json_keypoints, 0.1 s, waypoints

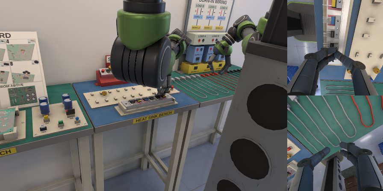R 392 -410 112, 0 0 -100, -50 -87 0, 24, tips 0 -21 146, 12 20 147, -12 20 147. L 385 -63 55, 0 0 -100, 100 -1 0, 0, tips 0 6 145, 12 -7 146, -12 -6 147. Base. Camera -227 386 392, 77 -46 -43, -48 -87 7
{"right": {"points": [392.0, -410.0, 232.5, 402.8, -391.0, 112.5, 381.0, -429.1, 112.5], "thumb": [0.0, -21.4, 145.7], "index": [11.5, 19.7, 146.8], "middle": [-11.5, 19.7, 147.1]}, "left": {"points": [384.9, -62.7, 175.1, 395.0, -63.2, 55.1, 375.1, -62.9, 55.1], "thumb": [0.0, 6.0, 145.1], "index": [11.5, -7.0, 145.7], "middle": [-11.5, -6.3, 146.9]}, "base": [0.0, 0.0, 0.000]}

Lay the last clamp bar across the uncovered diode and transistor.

{"right": {"points": [392.1, -409.9, 232.2, 403.0, -390.7, 112.2, 381.0, -429.3, 112.2], "thumb": [0.0, -22.9, 145.6], "index": [11.5, 19.8, 146.8], "middle": [-11.5, 19.9, 147.1]}, "left": {"points": [385.8, -63.1, 175.7, 397.7, -63.4, 55.6, 372.6, -62.7, 55.7], "thumb": [0.0, 13.4, 144.8], "index": [11.5, -13.3, 146.0], "middle": [-11.5, -12.7, 146.0]}, "base": [-0.5, 0.1, 0.000]}
